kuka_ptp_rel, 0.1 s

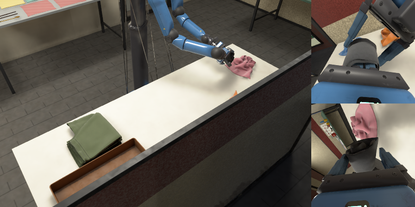R joints 3 17 70 -124 76 22, 596 -67 180, 26 79 -56, -43 -42 -80, 92. L joints -28 5 72 -106 0 -105, 603 -58 176, 86 -45 -22, -50 -71 -50, 8. Torso joints 826. Base. Camera 698 -1733 1246, -26 67 -69, 93 36 0

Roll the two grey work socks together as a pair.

R: PTP_REL {A1 -0.78, A2 0.53, A3 -1.56, A4 0.17, A5 -1.22, A6 -0.42}
L: GRIP(0.0)
